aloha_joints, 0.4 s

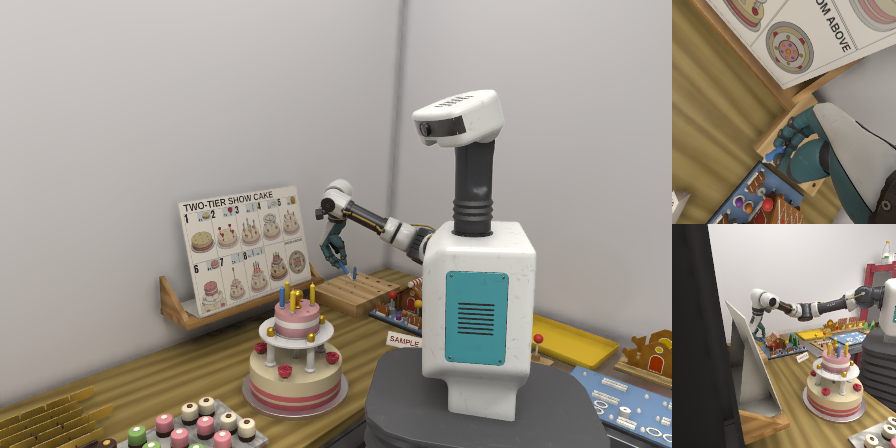R joints 27 70 89 58 -108 14, 370 -621 191, -52 5 -85, 78 -37 -50, 0, tips 14 39 123, 23 59 125, 6 48 123, -10 43 56, -22 42 51. Torso joints 305. Base. Camera 69 837 691, 21 -95 -25, -97 -23 4
[0.468, 1.226, 1.553, 1.004, -1.892, 0.250, 0.00, 0.014, 0.039, 0.123, 0.023, 0.059, 0.125, 0.006, 0.048, 0.123, -0.010, 0.043, 0.056, -0.022, 0.042, 0.051, 0.305, 0.000, 0.000, 0.000]

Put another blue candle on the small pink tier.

[0.529, 1.207, 1.709, 1.167, -1.909, 0.144, 0.00, 0.016, 0.045, 0.122, 0.022, 0.052, 0.123, 0.006, 0.048, 0.124, -0.010, 0.043, 0.055, -0.022, 0.042, 0.051, 0.305, 0.000, 0.000, 0.000]
